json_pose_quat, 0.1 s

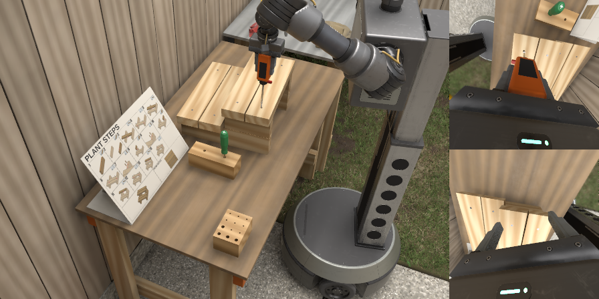R 426 -290 314, 0 0 -100, -97 -23 0, 95. L 423 78 387, 1 0 -100, 98 -21 1, 42. Base. Camera 318 1454 1338, 13 -70 -70, -98 -18 0
{"right": {"position": [0.426, -0.290, 0.314], "rotation": [0.000, 0.784, -0.621, 0.001], "gripper": 0.095}, "left": {"position": [0.423, 0.078, 0.387], "rotation": [0.002, 0.779, 0.628, 0.007], "gripper": 0.042}, "base": [0.000, 0.000, 0.000]}

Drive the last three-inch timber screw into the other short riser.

{"right": {"position": [0.428, -0.289, 0.313], "rotation": [0.001, 0.784, -0.621, 0.000]}, "left": {"position": [0.423, 0.079, 0.370], "rotation": [0.000, 0.783, 0.622, 0.000], "gripper": 0.026}}
